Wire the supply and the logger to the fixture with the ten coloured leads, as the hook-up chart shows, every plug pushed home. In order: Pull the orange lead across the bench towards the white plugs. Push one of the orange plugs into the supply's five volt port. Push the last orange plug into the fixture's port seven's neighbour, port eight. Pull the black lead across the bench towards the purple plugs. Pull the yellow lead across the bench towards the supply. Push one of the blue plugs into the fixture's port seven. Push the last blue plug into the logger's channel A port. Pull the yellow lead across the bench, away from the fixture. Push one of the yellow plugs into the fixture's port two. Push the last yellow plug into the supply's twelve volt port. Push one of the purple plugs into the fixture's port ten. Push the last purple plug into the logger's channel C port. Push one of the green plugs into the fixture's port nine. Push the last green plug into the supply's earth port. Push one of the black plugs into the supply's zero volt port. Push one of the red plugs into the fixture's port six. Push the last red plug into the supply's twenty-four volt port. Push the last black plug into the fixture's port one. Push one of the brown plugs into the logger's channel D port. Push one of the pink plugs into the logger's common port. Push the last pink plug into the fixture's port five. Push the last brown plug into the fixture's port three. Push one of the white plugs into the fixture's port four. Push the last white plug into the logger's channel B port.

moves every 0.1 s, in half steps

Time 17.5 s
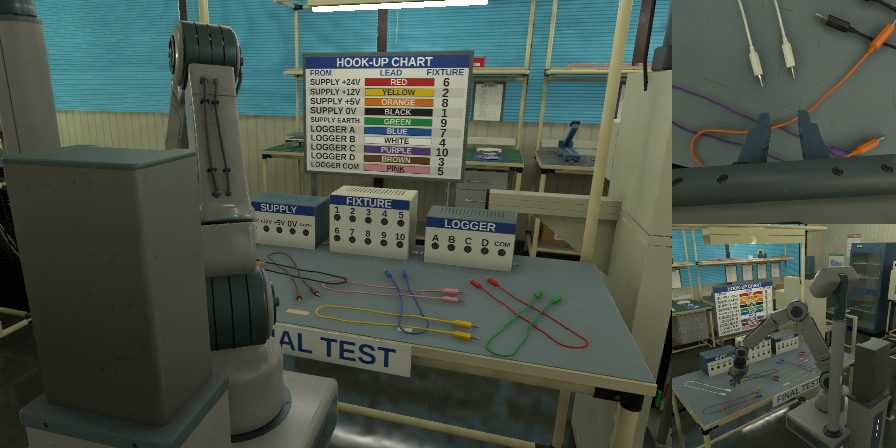C516 R419597528501596528600500495028e449489447

R596498574525546495500
R597498571525544495500
R595500572524544493500
R575512558518536492500
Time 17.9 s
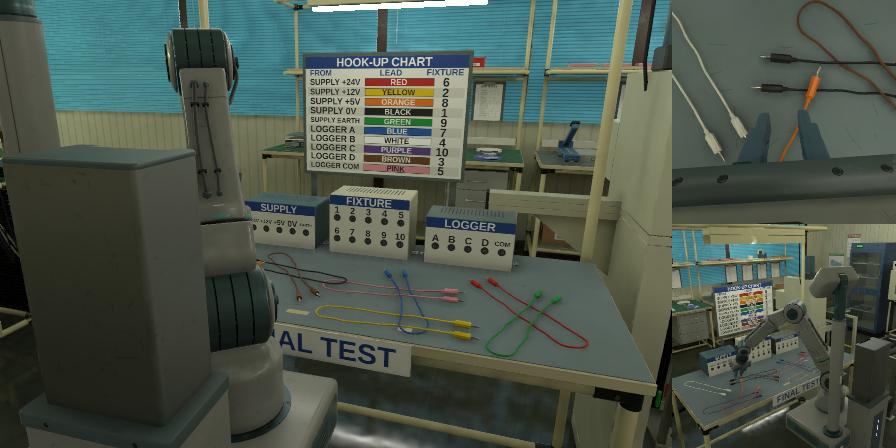C516 R439597542516590541593501463028e446491450

R546528536512522493500
R521530516507510496500
R507516505
hold
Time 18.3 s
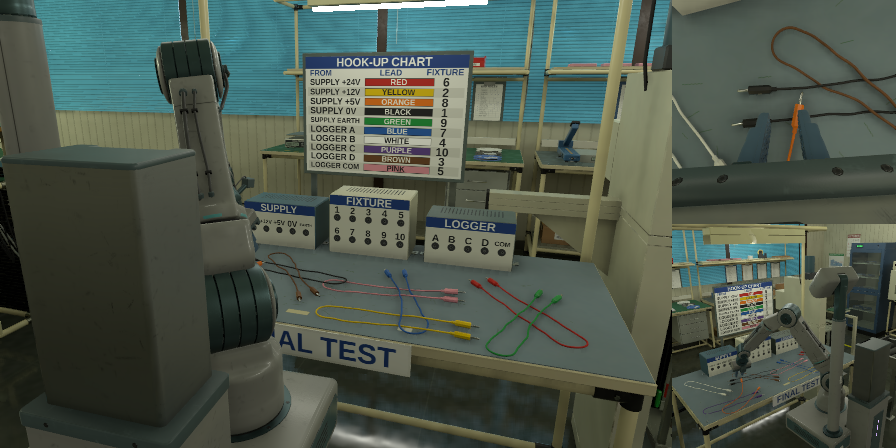C516 R445601547523587544589500453028e441494454

hold
R502502499500502500500
R514512501500520500500
R527524503502536499500e475522524
R528538504501538497500e469530530
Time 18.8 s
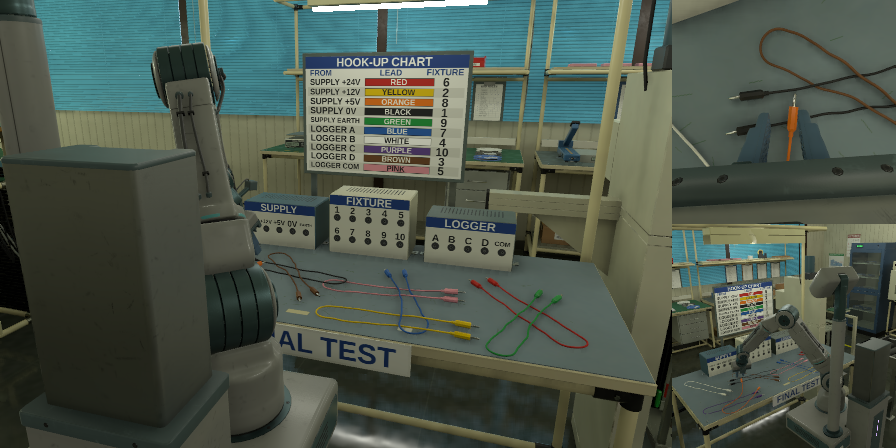C516 R448604547529586542582500443028e438496456

R521544504501530497500e469532530
R507540496502516499500
R493528488
R491514489
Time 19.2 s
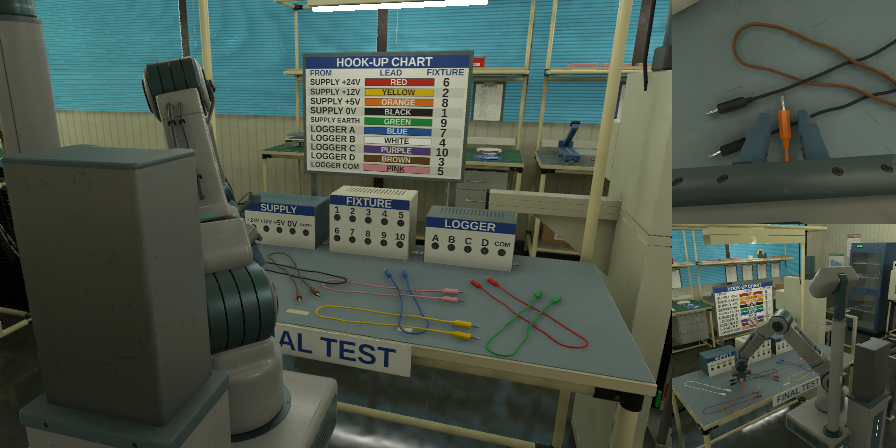C516 R450611547535586538573500432028e433501460

R495504496500500500472
hold
R502498499
hold
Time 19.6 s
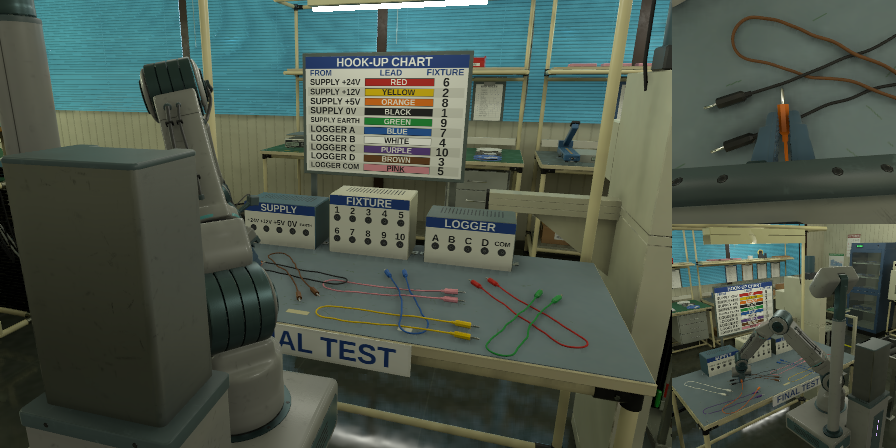C516 R449612546535585538573500432010e432501460

hold
hold
R486498485
R474490471
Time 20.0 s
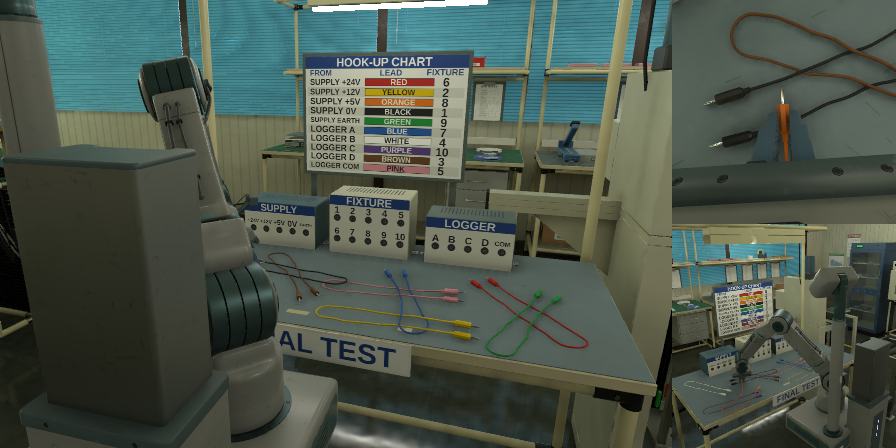C516 R448612544535586538573500432010e432501460

R468462470500498500500
R477436488500494500500
R494434538498482501500
R512450588497468502500
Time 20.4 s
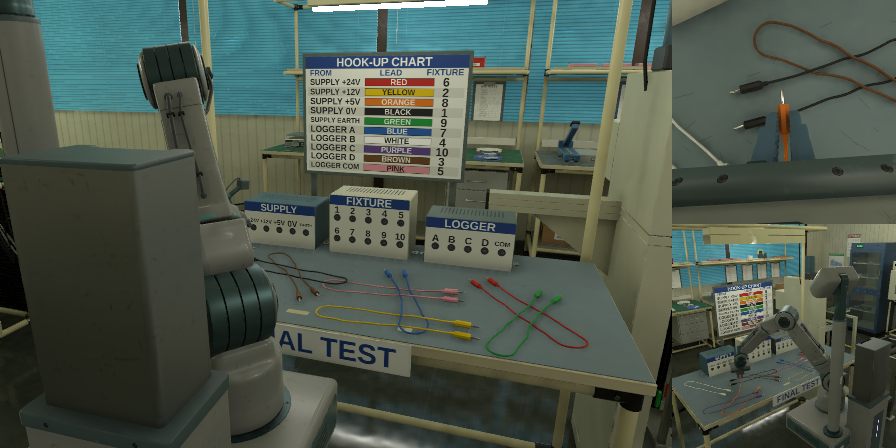C516 R444600547532586540579500439010e435496454

R524468618497460502500
R528476625499458503500
R527486621499460503500
R526498612499464503500
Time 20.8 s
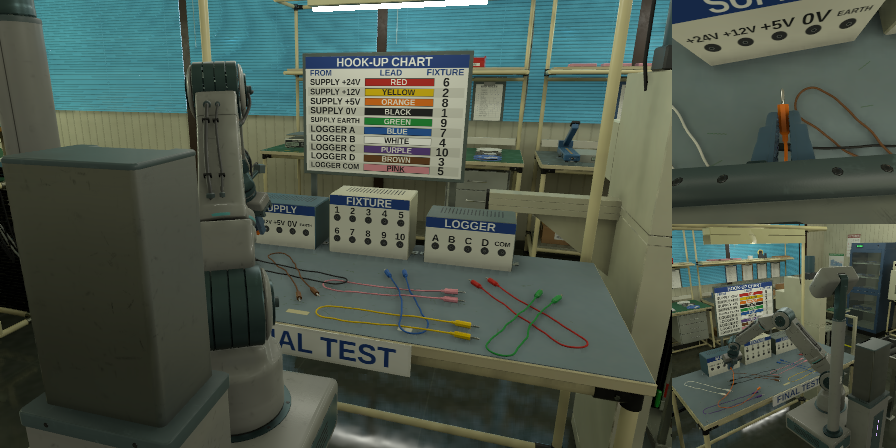C516 R450596571518587545593500463010e448502467

R519522577501476502500
R510538541
R501532513500496500500
R500514504
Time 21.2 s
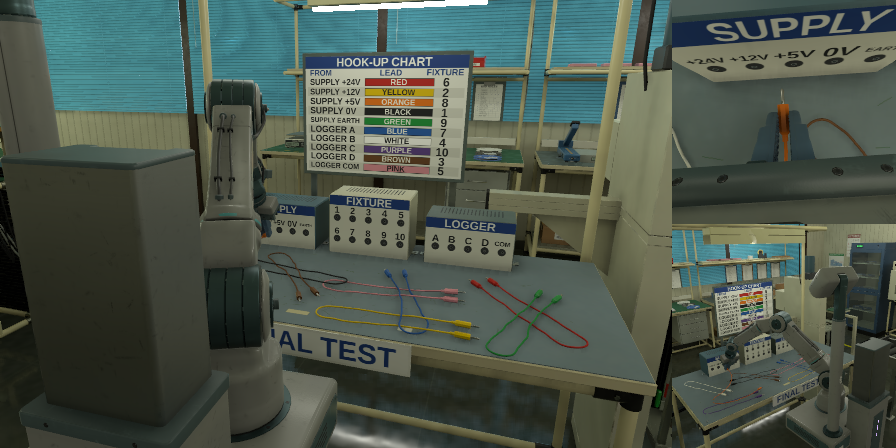C516 R452602579514587546596500471010e454509475

hold
hold
hold
hold
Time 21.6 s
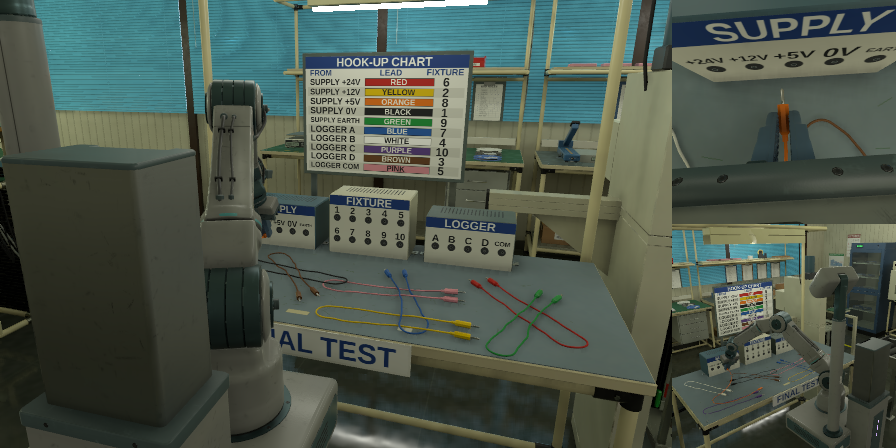C516 R452602579514587546596500471010e454509475

hold
hold
hold
hold
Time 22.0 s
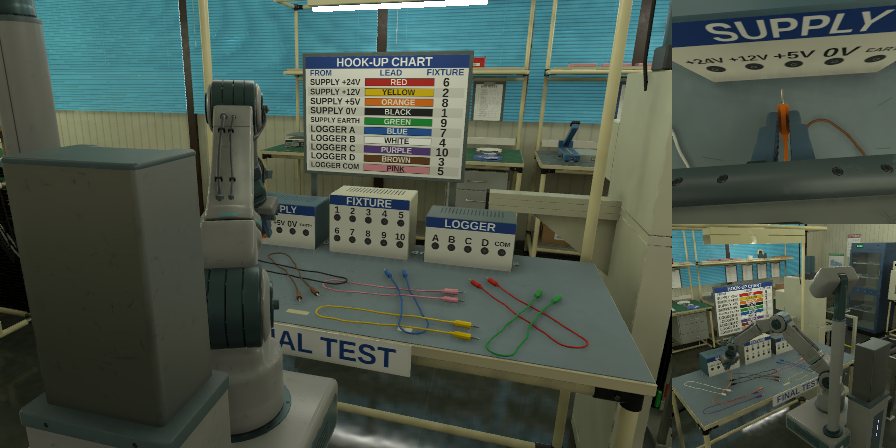C516 R452602579514587546596500471010e454509475

hold
hold
R508500507502500499500
R517500513502502499500
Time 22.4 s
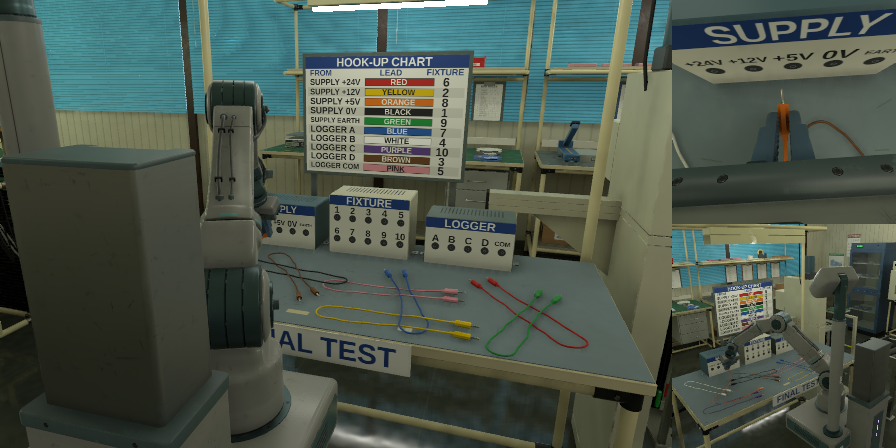C516 R453602580514587547596500471010e454509476

R522502517
R521502516
R515500510
R509498508
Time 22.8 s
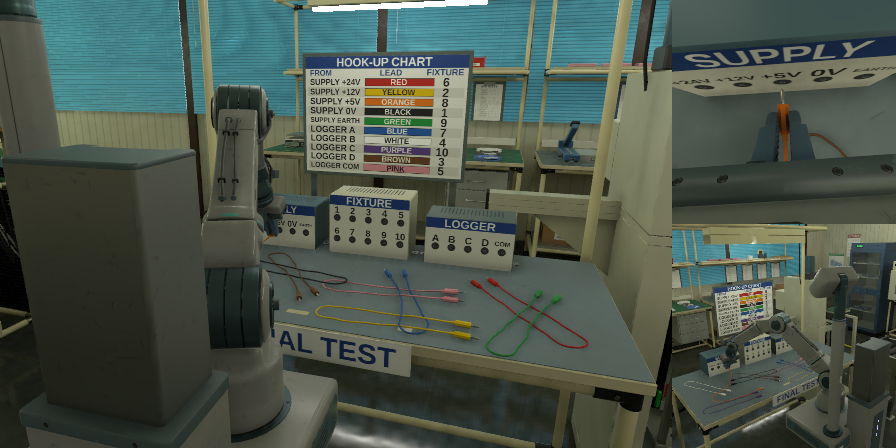C516 R456602583515587547595500470010e456511478

R507500512
R507502519
R507500524
R509500523
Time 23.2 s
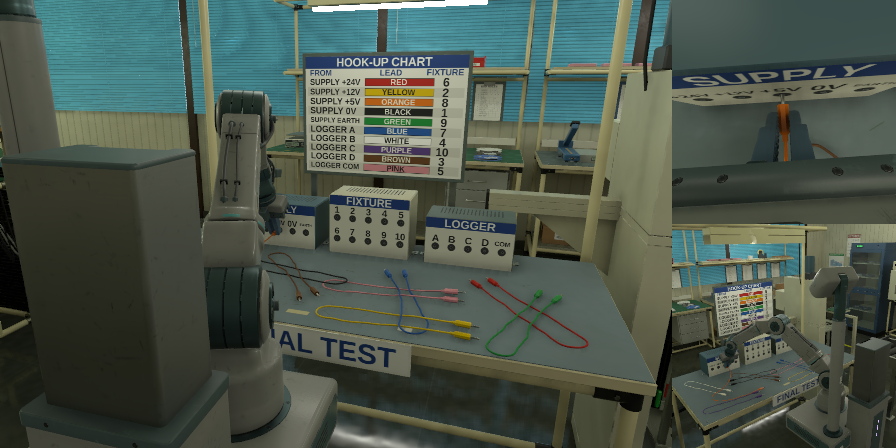C516 R458602587515587546595500470010e457514480

R509500527
R509500527
R510500524504500500500
hold
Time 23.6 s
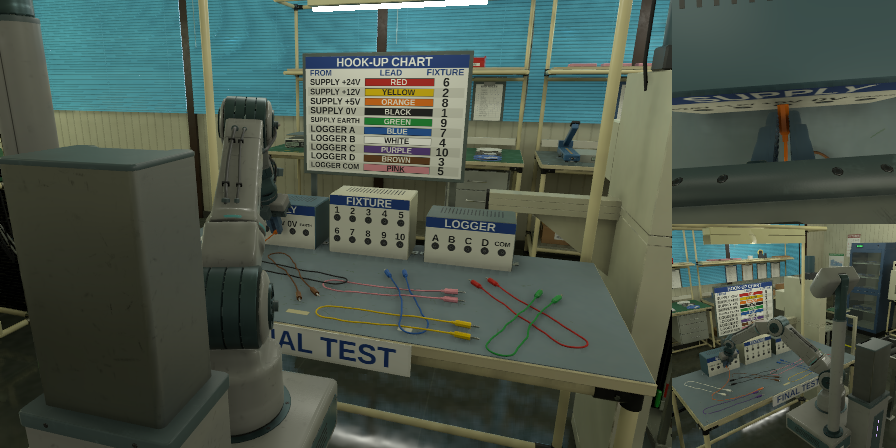C516 R458602589515588545595500469010e458517482

R502500508
R499500498
R498500497
hold
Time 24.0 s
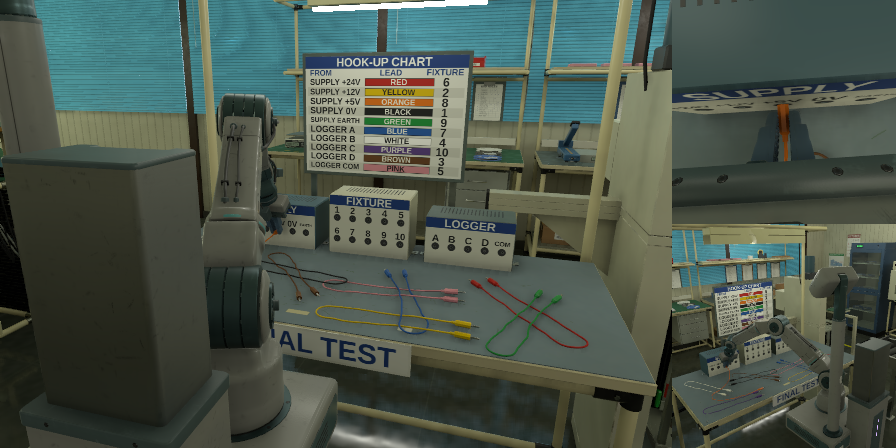C516 R458602589515587547595500470010e457515481

R501498497
hold
R501498497500500500518
hold
hold
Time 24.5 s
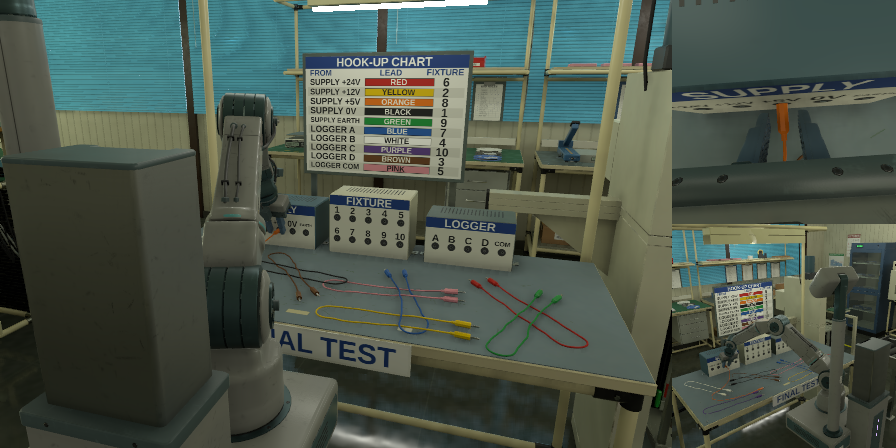C516 R458602588515587547595500470028e457515481

hold
R499498498
R495480484
R490462467500504500500
R483454436500518500500
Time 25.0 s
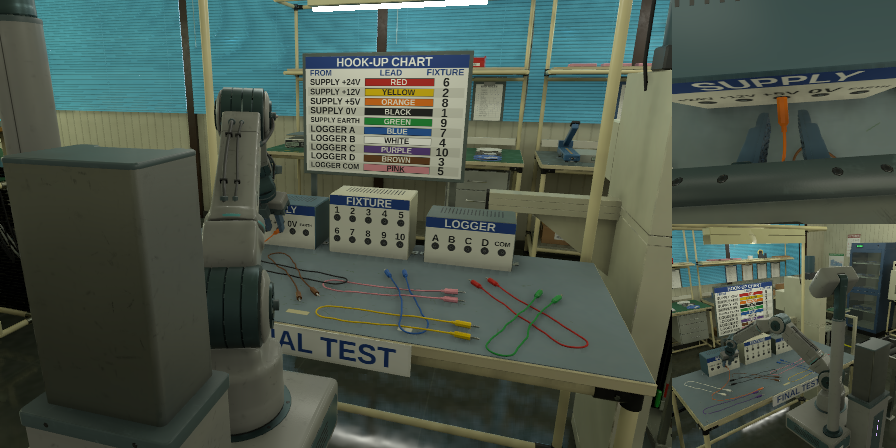C516 R457598585515587547595500469028e457511478

R480464410499534498500
R478482388499552498500e436446431
R480498378498566501500e432458435
R481506372498572501500e433470440
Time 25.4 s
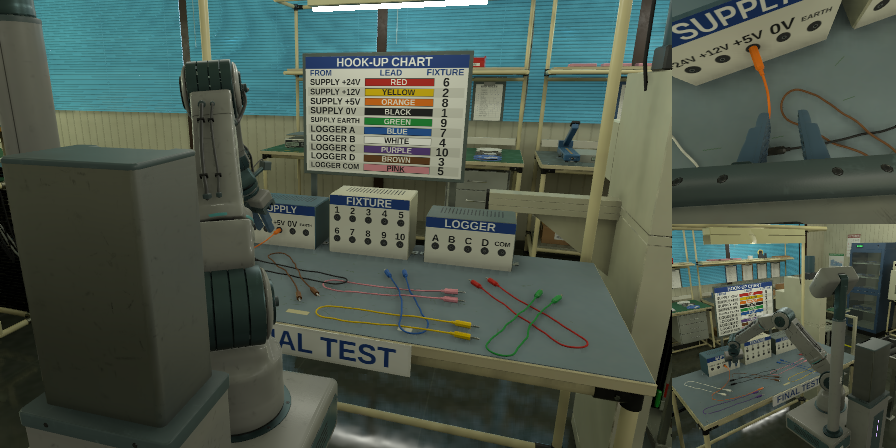C516 R453594564530587540580501440028e445500464

R480506370499572498500e439476443
R482506369499572498500
R483506371499574498500
R483506371497574499500
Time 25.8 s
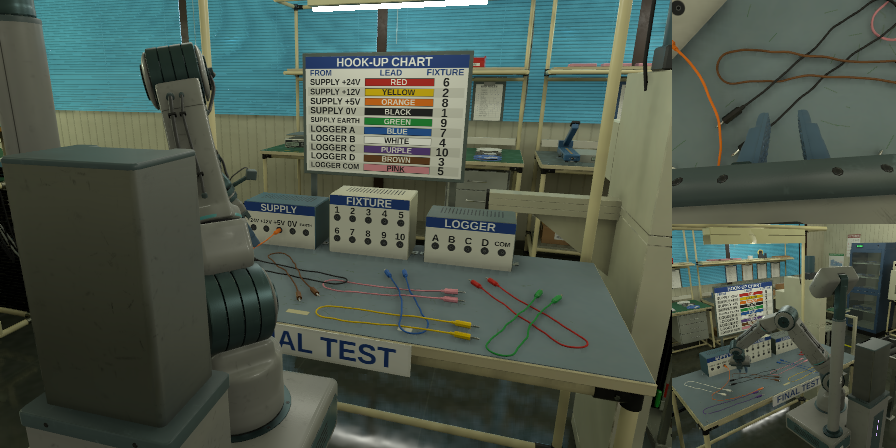C516 R449595538545587521540501409028e434496453

R480506370497572499500
R481506372498572501500
R481510379500568500500
R487524410497550499500
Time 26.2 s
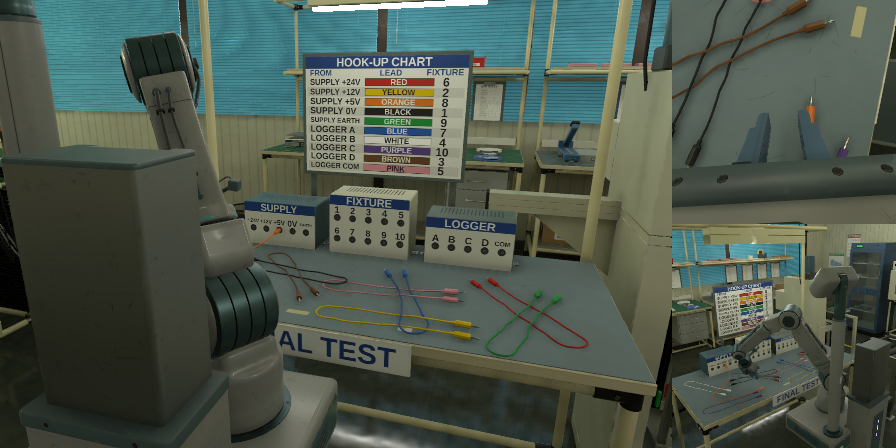C516 R445596512549587497492501400028e431493445

R492536447497530499500
R497530479497514499500
hold
hold
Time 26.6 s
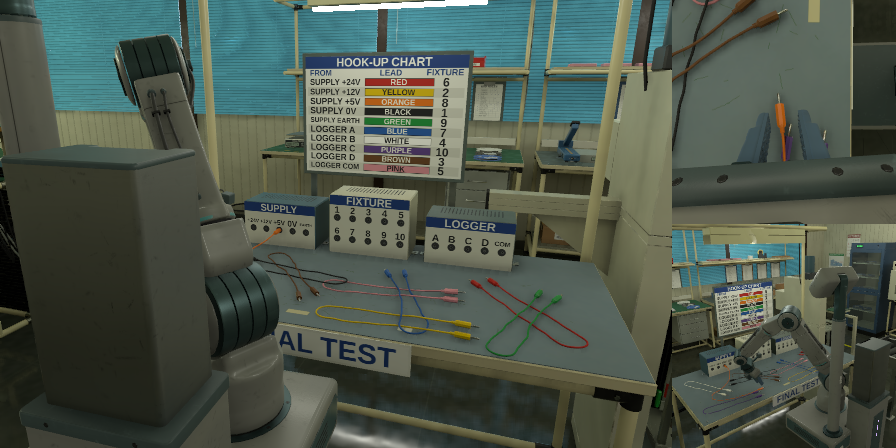C516 R444601505549586489479500402028e429494446

hold
R508514502503498512500
R515528503506496522500
R518538503506494522500
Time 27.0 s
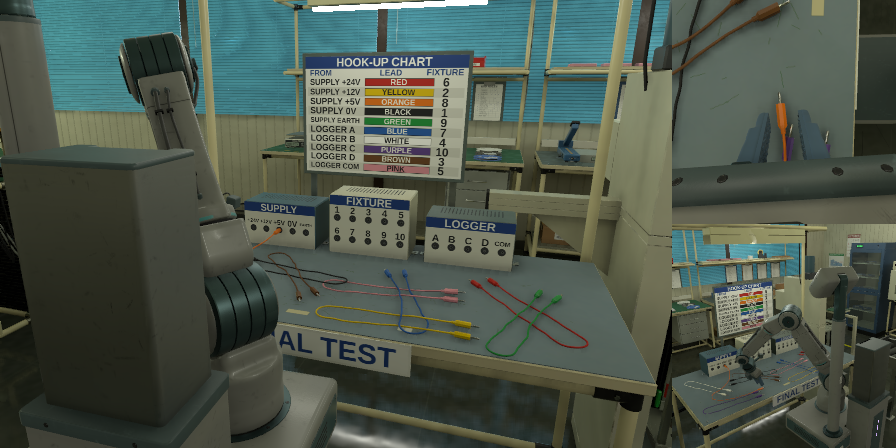C516 R445604505543590491480500402028e432493446

R509540504504494519500
R502540503
R498532501500500504500
R496518500
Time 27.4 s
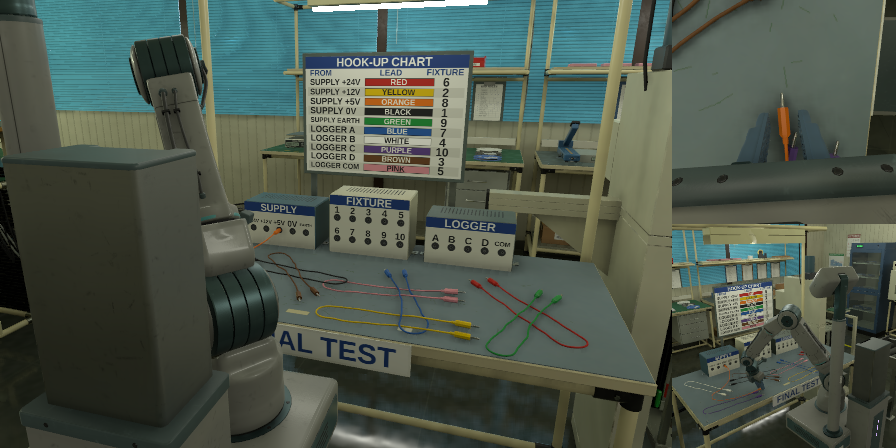C516 R446612506535593494482500402028e433494449

hold
hold
R500500500500500500472
R500500500
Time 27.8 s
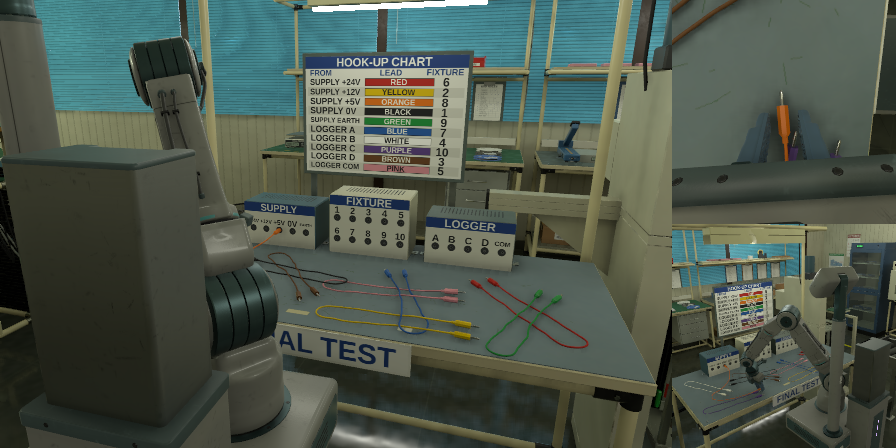C516 R446613506535593494482500402016e433494450

hold
hold
hold
hold
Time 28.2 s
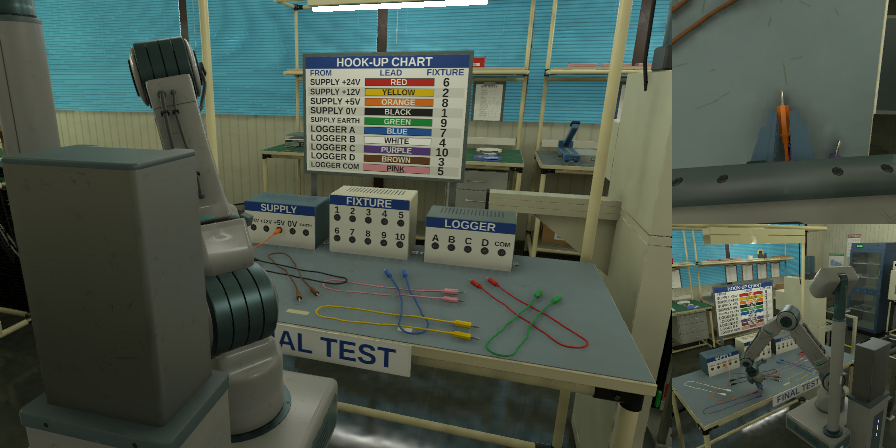C516 R446613506535593494482500402010e433494450

R502472499
R503444501500498500500
R508416507500494500500
R521410516499488498500
